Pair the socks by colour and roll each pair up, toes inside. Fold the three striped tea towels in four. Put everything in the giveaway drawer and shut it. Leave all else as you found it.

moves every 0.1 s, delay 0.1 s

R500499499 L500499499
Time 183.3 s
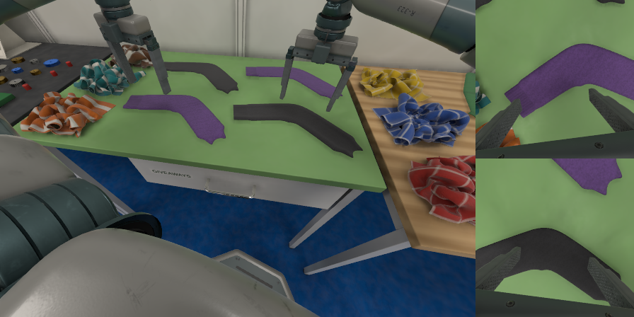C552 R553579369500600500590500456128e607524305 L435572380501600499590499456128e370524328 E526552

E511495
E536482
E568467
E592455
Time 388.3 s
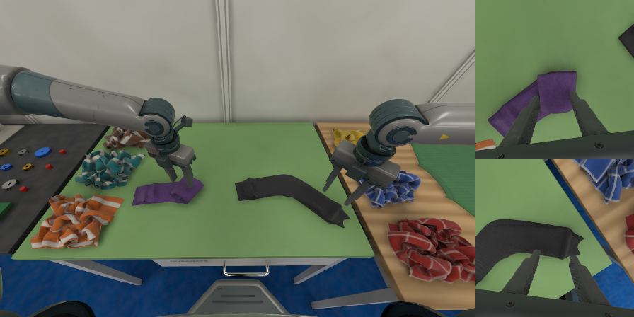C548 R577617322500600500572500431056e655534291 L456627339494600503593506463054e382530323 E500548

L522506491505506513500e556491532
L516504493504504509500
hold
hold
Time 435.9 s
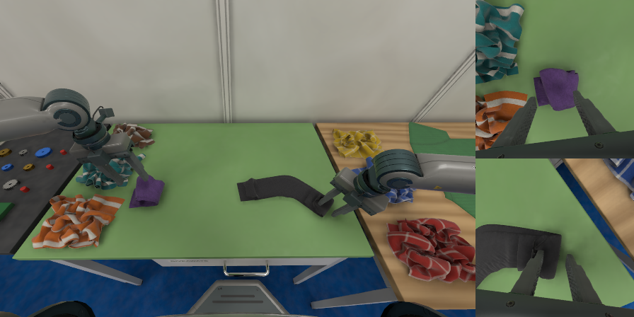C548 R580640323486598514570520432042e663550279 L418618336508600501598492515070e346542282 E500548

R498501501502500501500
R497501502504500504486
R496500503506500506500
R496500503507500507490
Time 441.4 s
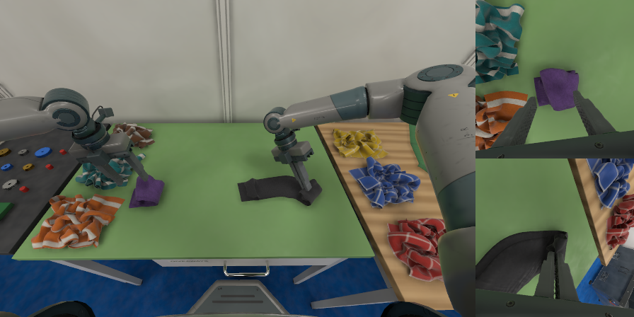C548 R564634338548575454553434447003e602545338 L418618335508600501598492515070e346542281 E500548

R498507501
R499504500498500498500
hold
R501500499
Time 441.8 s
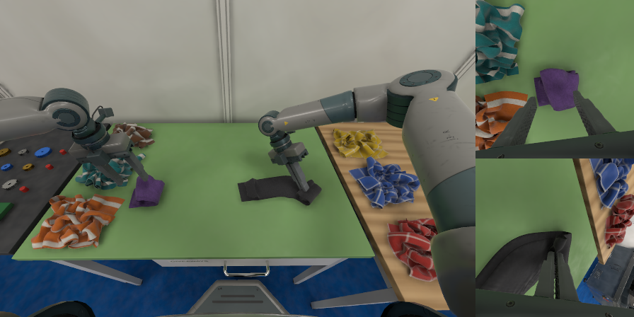C548 R563636339550572451551430450003e598548339 L418618335508600501598492515070e346542281 E500548

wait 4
R502500500
hold
hold
hold
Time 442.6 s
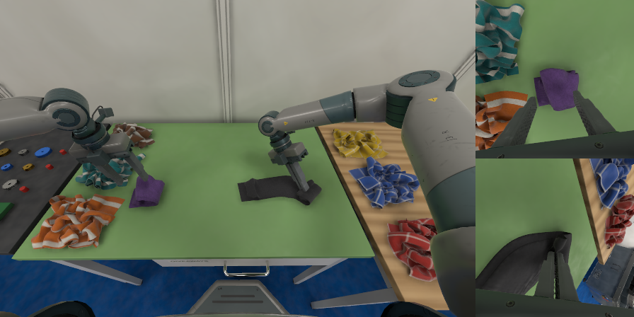C548 R564636339550572451551430450003e598548339 L418618335508600501598492515070e346542281 E500548

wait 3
R502498497500500500510
R503497496500500500514
R503496496
R502495497500499500507
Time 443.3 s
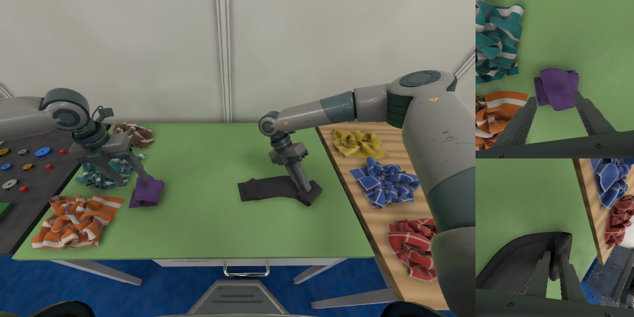C548 R564636338550572451551430450017e599547339 L418618335508600501598492515070e346542281 E500548

R501495498
R501494499
R499495501501500501500e499494500
R497495503502500502500
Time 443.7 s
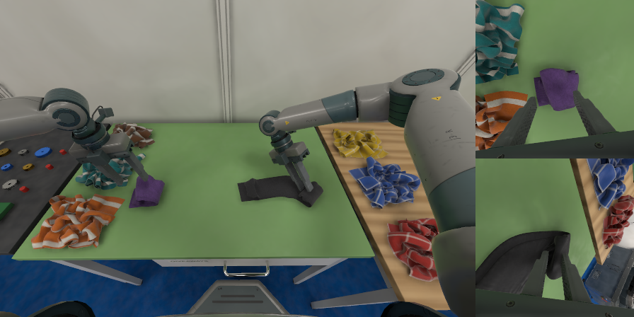C548 R564634338550572452551430450024e599546339 L418618335508600501598492515070e346542281 E500548

R494495506502500503500
R492495508502500503500
R490495509503500503500
R489496510503500503500
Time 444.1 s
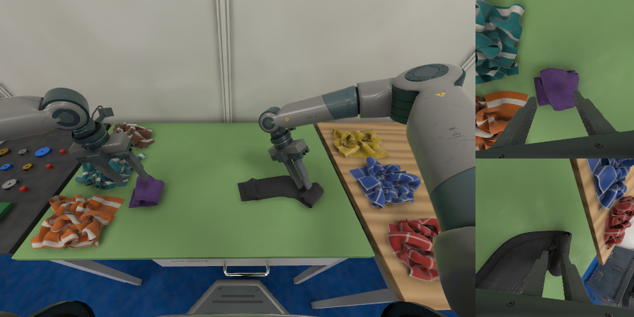C548 R562633340548574453553433449024e599544339 L418618335508600501598492515070e346542281 E500548

R491495509503500503500
R493494507504500504507
R496494504507500507500
R498494502511500511509
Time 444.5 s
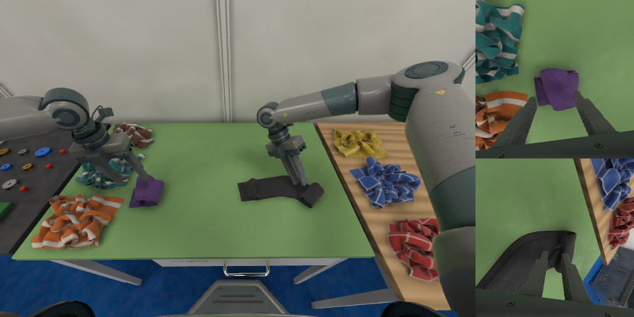C548 R559631343546577456556437446031e599543339 L418618335508600501598491515070e346542281 E500548

R499493501514500514500
R501491499515500516508
R502489498516500516500
R504487496516500517508
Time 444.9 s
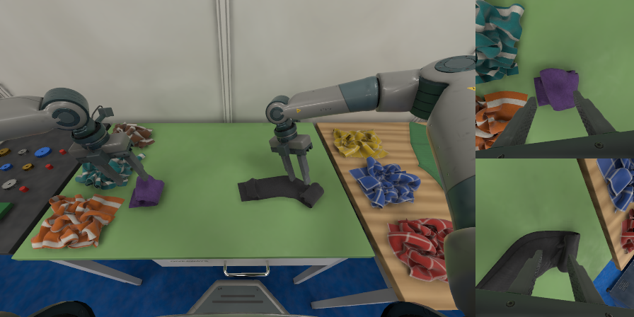C548 R559629344533589468564454438047e612538333 L418618335508600501598491515070e346542281 E500548

R505486494516500517500
R506486493515501516500e549490466
R505489494511501512500e535494474
hold
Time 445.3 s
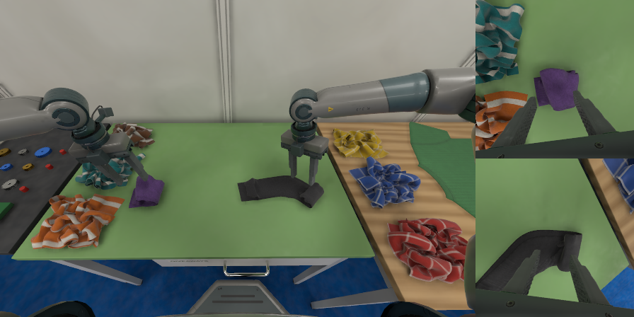C548 R560626343518597483570475433055e624536325 L418618335509600501598491515070e346542281 E500548

hold
hold
hold
hold
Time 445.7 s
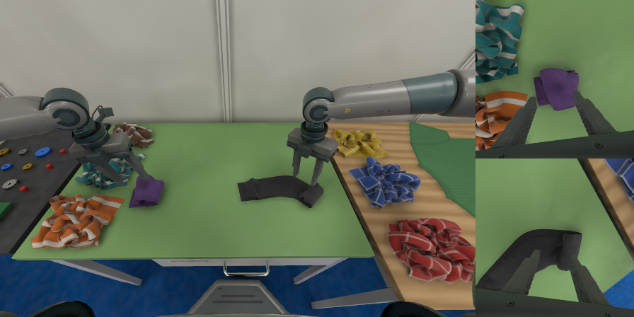C548 R560624342512598488571483431055e629535321 L418618335508600501598492515070e346542281 E500548

hold
hold
R507502493504500504500
R512505488508500508497
R517506482511500511500
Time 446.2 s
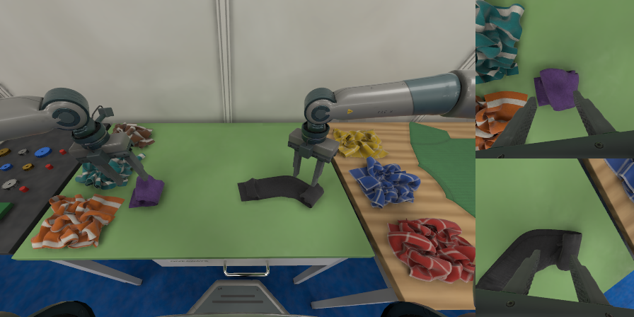C548 R562625341509599491571487431052e633536318 L418618335509600501598491515070e347542281 E500548

R519507480512500512500
R519506480512499513500
R518506481513499513500
R518506481513500513500
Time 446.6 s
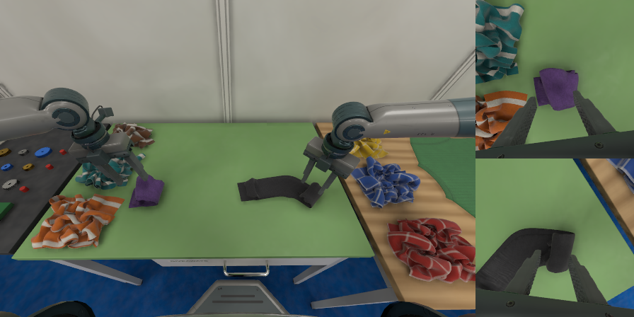C548 R568627335496600505572506431052e648541303 L418618335508600501598491515070e346542281 E500548

R517505481512500512497
R513504485508500509500
R507501491505500505500
hold
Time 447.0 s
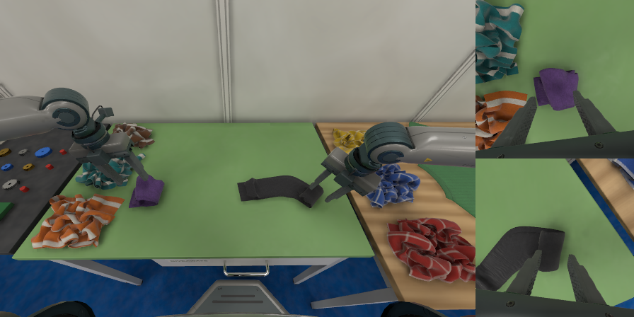C548 R572629331485598515570522432049e658546287 L418618336508600501598492515070e346542282 E500548

R500500499
hold
hold
hold
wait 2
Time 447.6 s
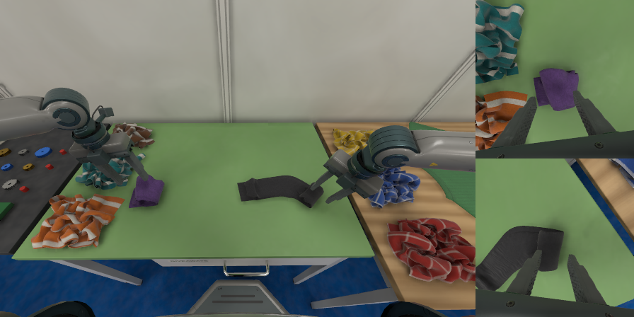C548 R572629330484598516570522432049e659546286 L418618335508600501598492515070e346542282 E500548

hold
hold
R499499499
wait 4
R500504499
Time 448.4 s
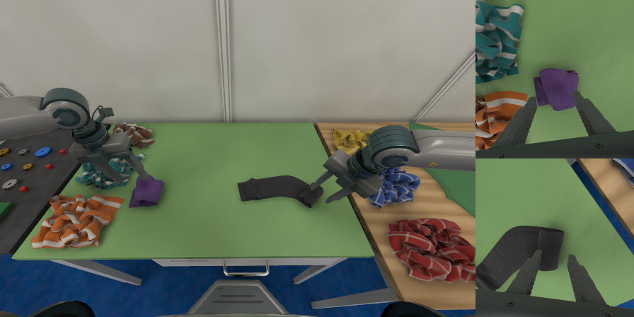C548 R572629330484598516570522432049e659546287 L418618335508600501598492515070e346542282 E500548

R500509500500500501500
R499513500
R499513501
R498513501
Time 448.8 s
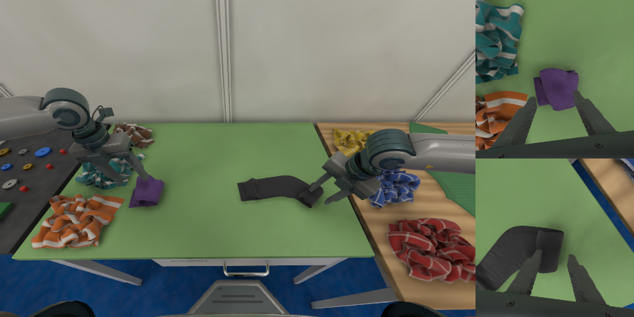C548 R572632331484597516570523432049e659548287 L418618335508600501598492515070e346542282 E500548

R498512501
R498511501e496502507
R499511501
R499509500
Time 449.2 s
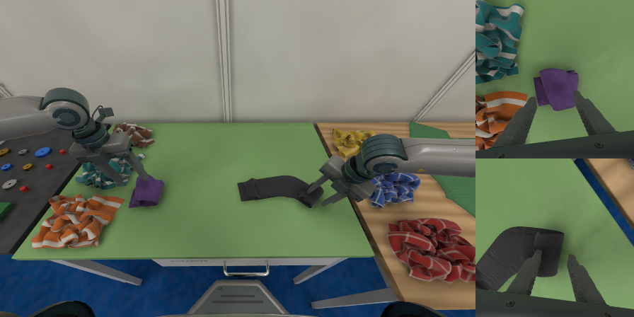C548 R571636331484597516570523432049e658549289 L418618335508600501598492515070e346542282 E500548

R499508500
R499507500
R500506499
R500504499
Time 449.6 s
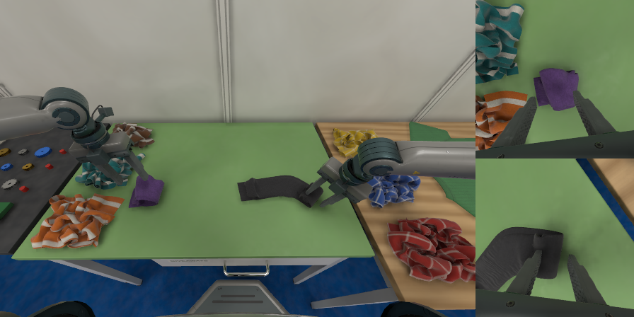C548 R571638331483597516570523432049e657550290 L418618335508600501598492515070e346542282 E500548

R500503499
hold
hold
hold
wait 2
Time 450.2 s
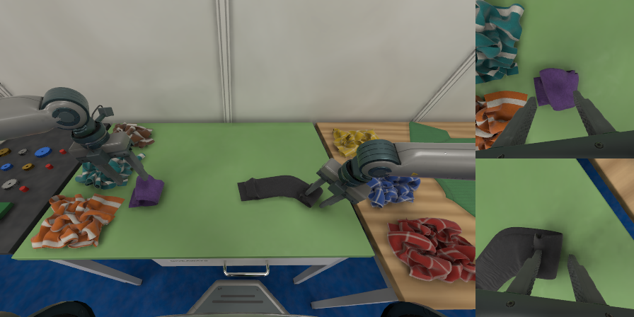C548 R571639331484597516570523432049e657550290 L418618336508600501598492515070e346542282 E500548

R500501499
R500502499
hold
R500502500500500500491
R499501501502500502500
R497501503504500504486
R496499503505500505500
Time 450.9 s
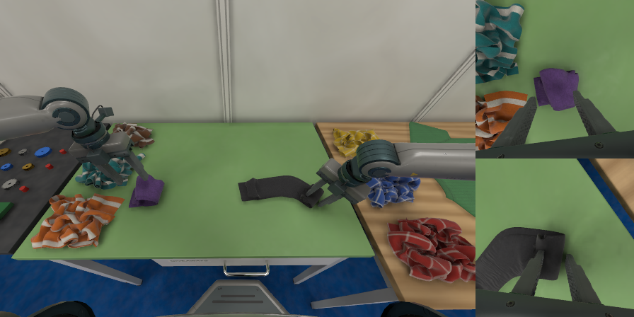C548 R570639332482597517570525433032e658550289 L418618336508600501598492515070e346542282 E500548

R496499503505500505490
R496498504
R496499504502500502490
R495498504
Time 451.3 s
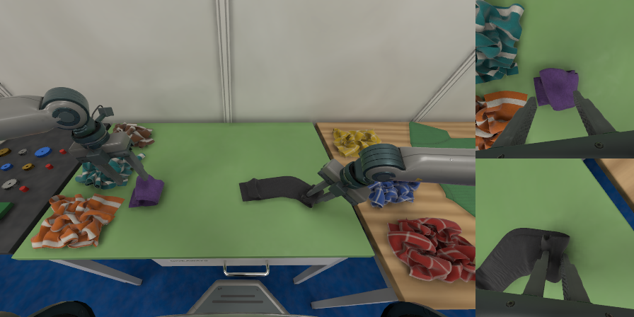C548 R569639333478595521568531434014e659551287 L418618336508600501598492515070e346542282 E500548

R495498504500500500493
R496499503500500500493
R498499502500500500495
R499500500500500500495
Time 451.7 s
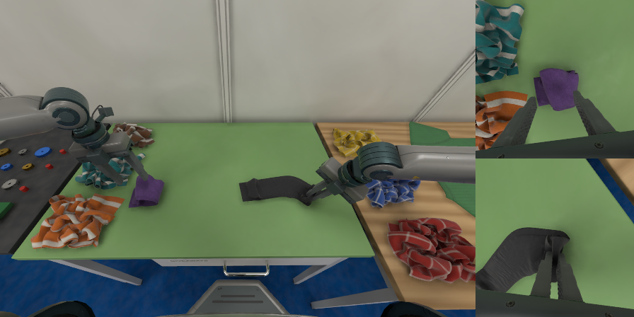C548 R568639334478595521568531434009e658551288 L418618336508600501598492515070e346542282 E500548

R500500500500500500495
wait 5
R499497500498499497500
R499494500495498493500
R498492501492498491500
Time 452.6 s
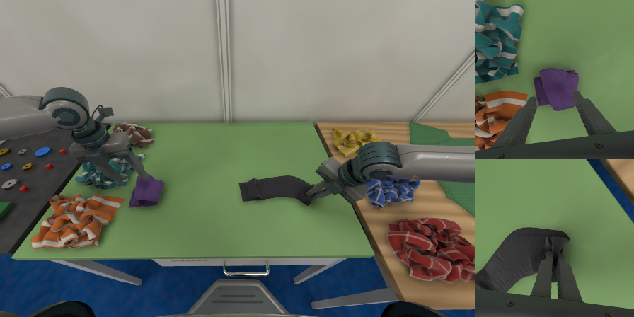C548 R568638334479596520569529434009e657551291 L418618336508600501598492515070e346542282 E500548

R497491501490497489500
R496490501490497489500
R496489501490497489500
R495488501491494489500
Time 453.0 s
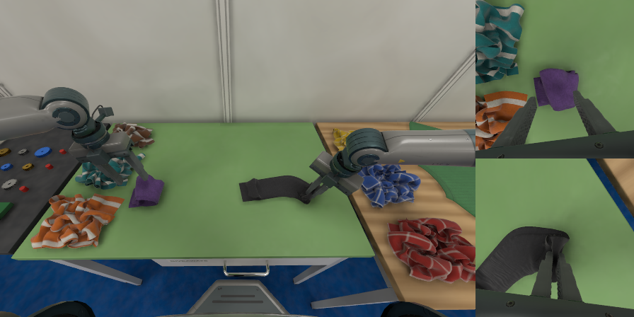C548 R567636335488599511573516433009e652547299 L418618335508600501598492515070e346542282 E500548

R494487502492492488500
R493486502492489488500
R492485503492488488500
R491485503492488488500e462480535
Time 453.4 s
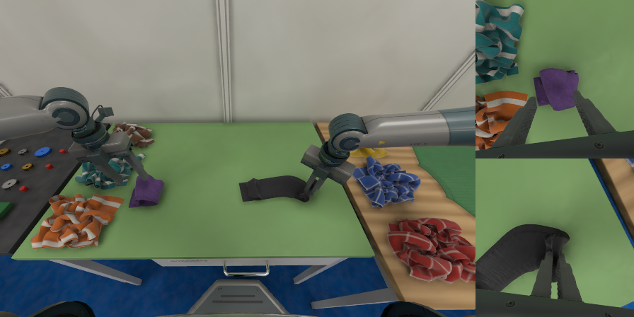C548 R565632336502600500580499440009e640541312 L418618335508600501598492515070e346542281 E500548

R490486503492488488500
R489488503492488488500
R489491503492487488500
R489494503493486487500
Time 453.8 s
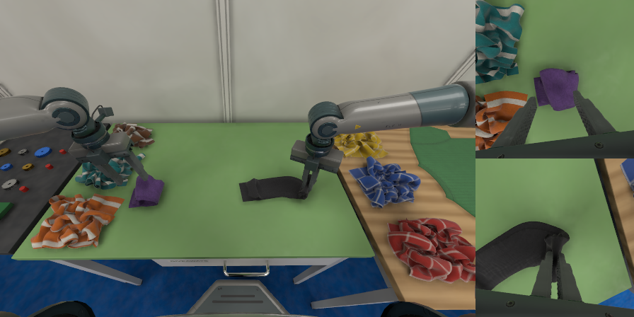C548 R562628337515599492586483452009e628536322 L418618335508600501598492515070e346542281 E500548

R489497503494485486500
R488499503495484485500
R488500504496484484500
R488501504496484484500
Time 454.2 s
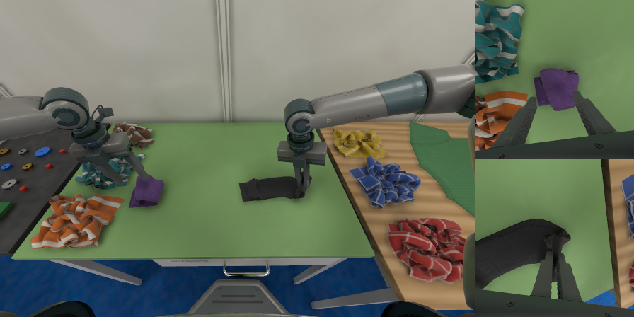C548 R558627338532594490589467468009e613534332 L418618335508600501598492515070e346542281 E500548

R488502504496484485500
R488502504496484485500
R489502503496484485500
R490503503497485487500
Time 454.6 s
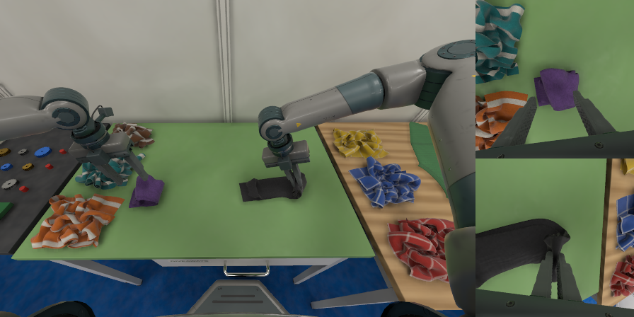C548 R554628340549587493586451485008e596534339 L418618335508600501598492515070e346542281 E500548

R491504502499487490500
R492506502500488492500
R492507502500489493500
R492508502500489493500
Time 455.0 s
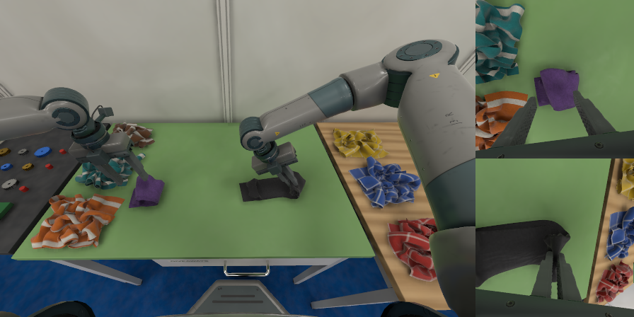C548 R551629341559580499580441498008e585536342 L418618335508600501598492515070e346542281 E500548

R492508502500490493500
R494510502500490493500
R495510502500490493500
R497507501
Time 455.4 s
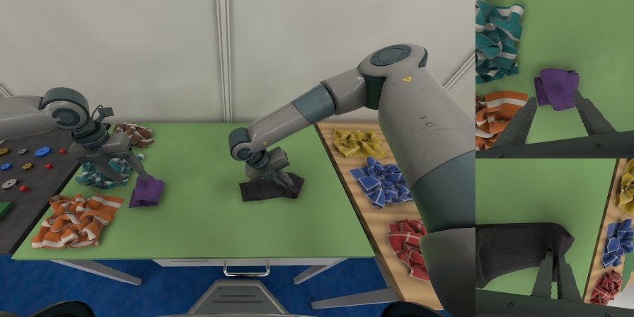C548 R548632342565576506575435507008e577539344 L418618335508600501598492515070e347542281 E500548

hold
hold
hold
hold
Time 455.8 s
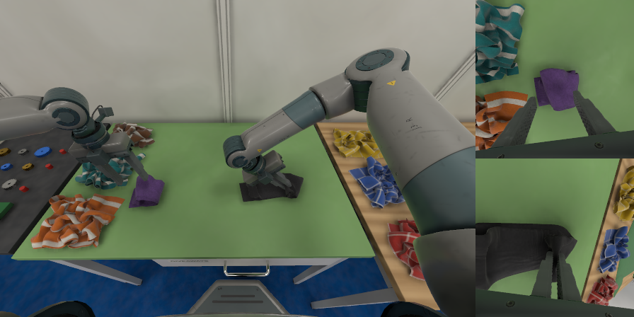C548 R548634342567573509573432510008e574540344 L418618335508600501598492515070e347542281 E500548

hold
hold
R501500499
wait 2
R499500498e492499500
R496500497500499499500e489500501
R494500497500499498500
R493500498
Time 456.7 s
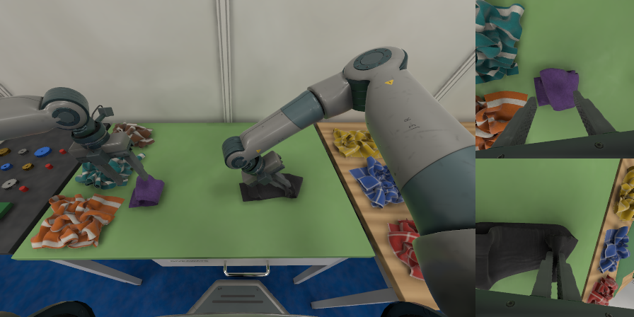C548 R547634342568573510572431510008e572540344 L418618335508600501598492515070e346542281 E500548

R495500498
R498500499501500499500
hold
hold
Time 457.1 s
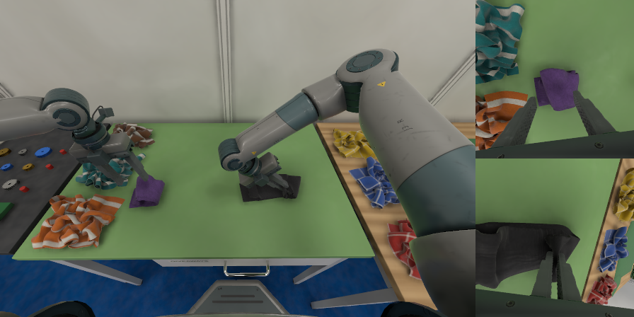C548 R545635341569572510571431510008e570541345 L418618335508600501598492515070e347542281 E500548

hold
hold
R501499499500500500510
R503498499499500500507
R505497499499500500506
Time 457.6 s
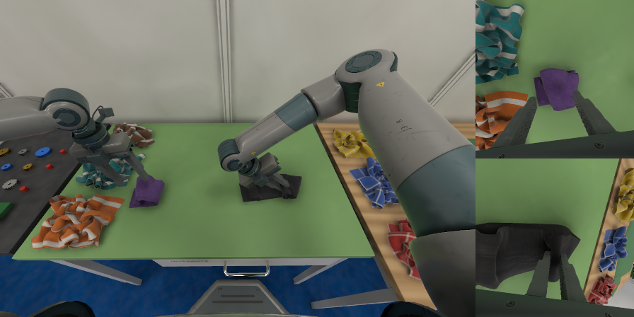C548 R545635341569572510571430510018e570541345 L418618335508600501598492515070e347542281 E500548

R505496500
R505496500500500500507
R504495500
R502495499
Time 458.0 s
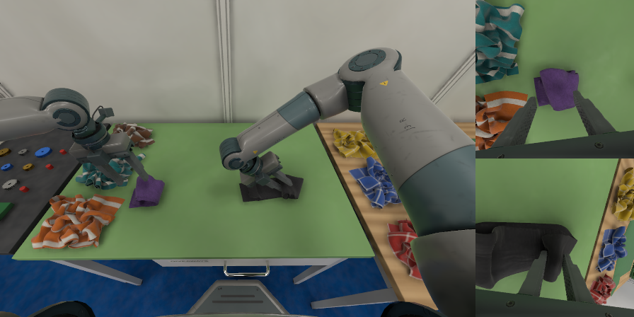C548 R547634342569572510571430510030e571540344 L418618335508600501598492515070e347542281 E500548

R499495499500500501500
R496495498499500502500
R492496498499500503500
R488496497499500504500
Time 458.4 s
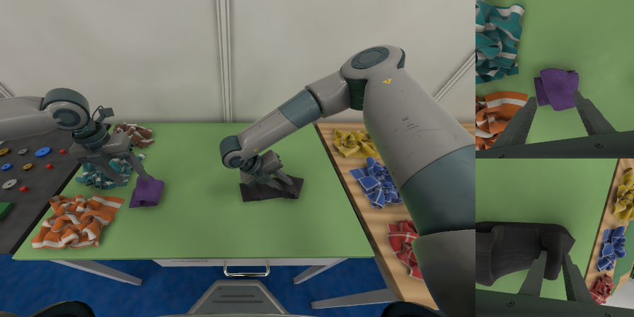C548 R546632341568573509572432511030e572539344 L418618335508600501598492515070e347542281 E500548

R486496497500500504500
R485495497500500504500
R487495497500500504500
R490494498499500505506
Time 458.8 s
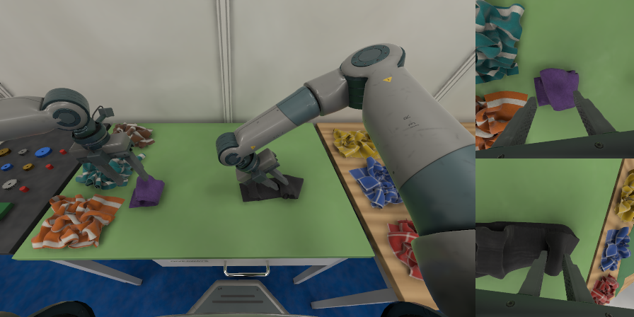C548 R541631341565576509575435511030e571538344 L418618335508600501598492515070e347542281 E500548

R493495498499500510500 L501499499
R496495498498500515506
R498494499498500519500
R499494499498501521506
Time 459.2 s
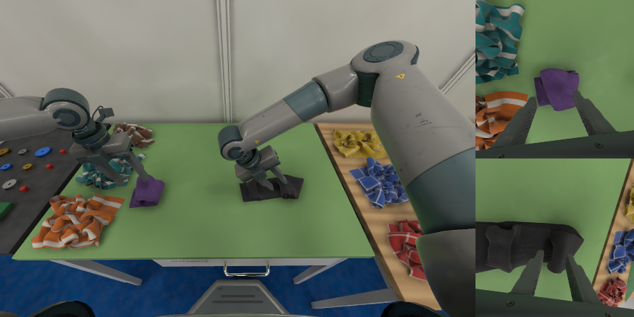C548 R539630340554584507583446512042e579536343 L418618335509600501598491515070e347542281 E500548

R500493499497500521500
R502492499497500521506
R504491500497500521500
R506490500497500521506
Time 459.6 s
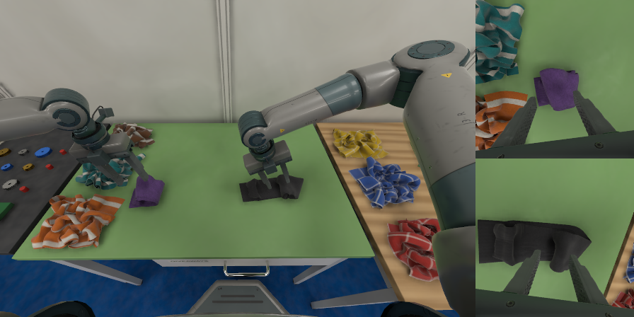C548 R539627341533594504593466513054e596535339 L418618335509600501598491515070e346542281 E500548

R508489500498500522500e561503474
R510489500498500521500e558504472
R508491500499500515500
R505494500
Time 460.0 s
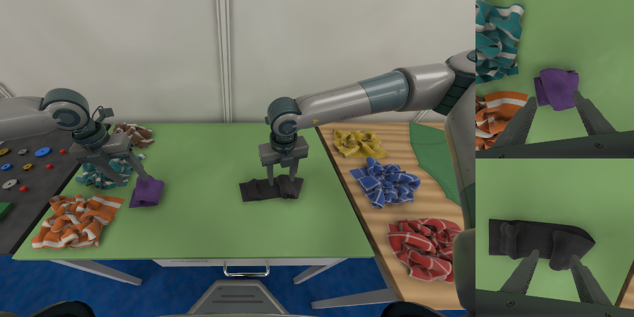C548 R541624341512599502598488514060e615536331 L418618335508600501598491515070e346542281 E500548

hold
hold
hold
hold
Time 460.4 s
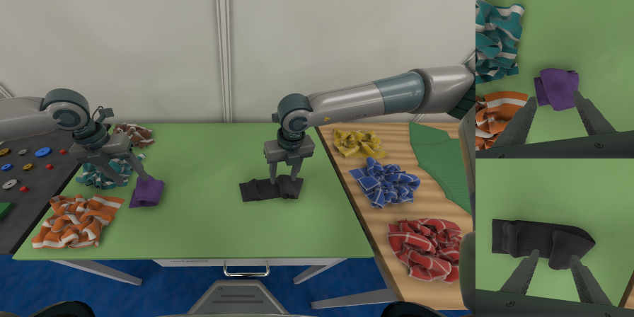C548 R541624341509600502599491514060e617536330 L418619335508600501598491516070e346542281 E500548

R509502500499504504503
R517505501499508507505
R523507502499511510500
R526508502500512511500
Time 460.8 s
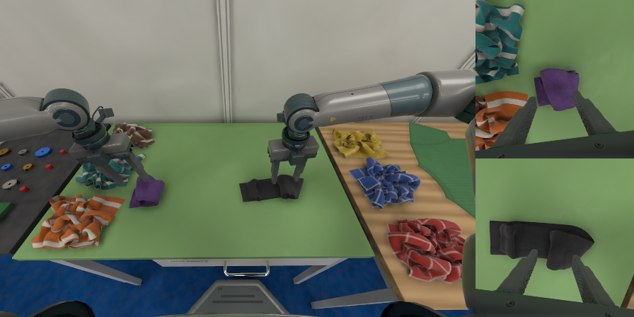C548 R545625342503600500600497508065e624539326 L418619335509600501598491515070e346542281 E500548

R526508502500512512500
R525508502500512512505
R525507503500512511500
R524507503500511511500
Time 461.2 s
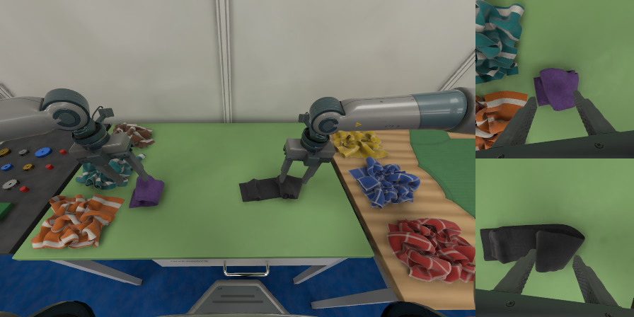C548 R552628342492600500600508496070e635543318 L418618335508600501598491515070e346542281 E500548

R518504502501508508500
hold
hold
hold
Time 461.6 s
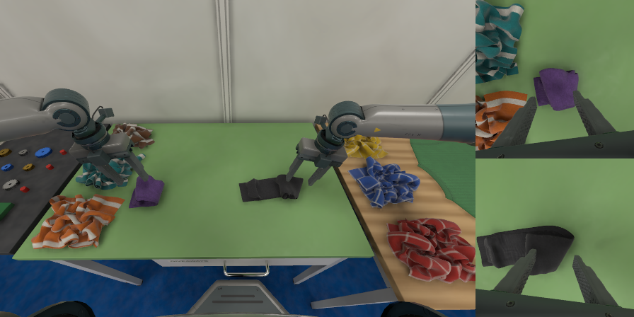C548 R557629343483599502598517488070e644546308 L418618335508600501598492515070e346542282 E500548

hold
hold
R501503499
R500507499
R500510499
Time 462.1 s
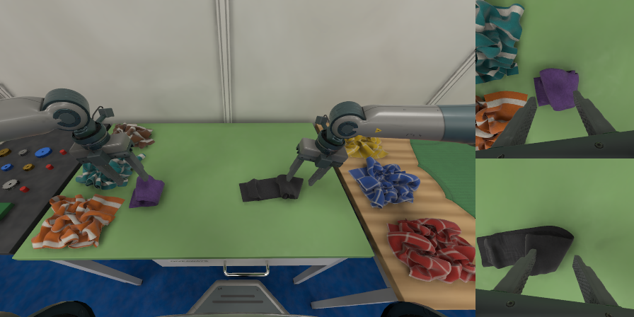C548 R557630343484599502598517488070e644547308 L418618335508600501598492515070e346542282 E500548

R500511499
R500510500
R500510499500500499500e497503504
R500509499e497501504
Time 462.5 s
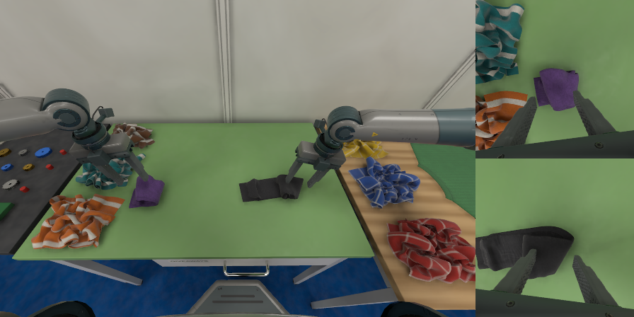C548 R557633343484599502598516488070e644549309 L418618335508600501598492515070e346542281 E500548

R500508499
R500508500
R500508499
R500507499
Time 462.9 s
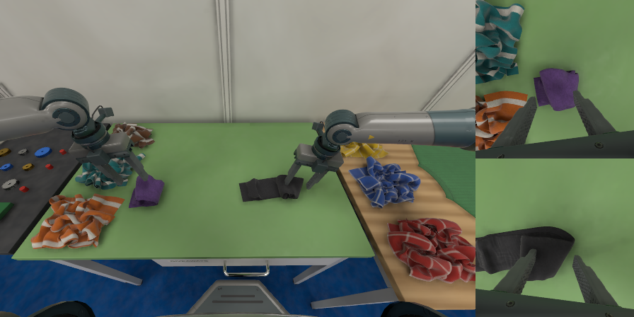C548 R557635344484599502598516488070e643548310 L418618335508600501598492515070e346542281 E500548

R500507499
R500506499
R501506499
R501505499
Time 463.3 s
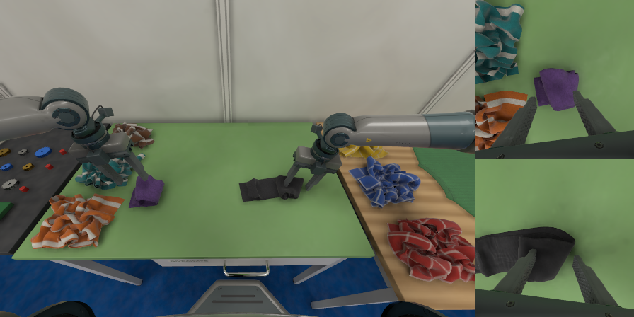C548 R557638343485599502598516488070e643550310 L418618335508600501598492515070e346542281 E500548

R501505499
hold
hold
hold
